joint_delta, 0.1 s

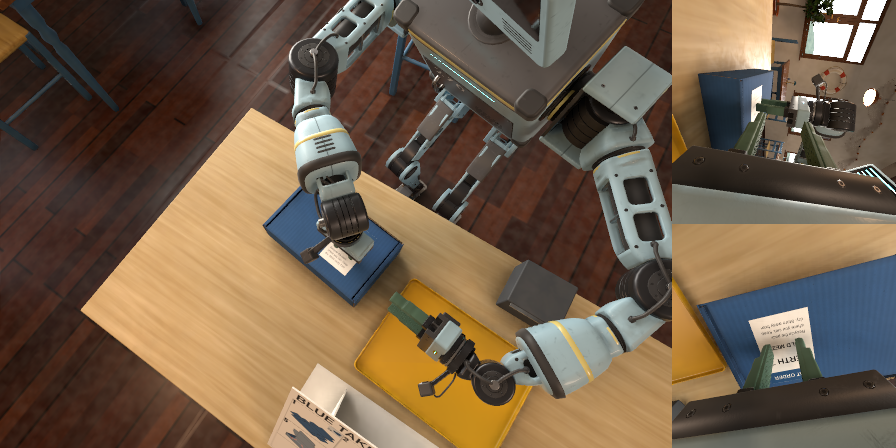R joints 126 -4 -93 59 96 -89 57, 570 59 98, 0 0 -100, 10 -100 0, 32. L joints 122 55 -107 77 3 63 161, 592 223 174, 8 -99 -13, -10 -14 98, 50. Torso joints 352. Base. Camera 733 229 946, -21 -25 -94, -72 69 -2

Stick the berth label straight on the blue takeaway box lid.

R494471503423495496452500 B500500500
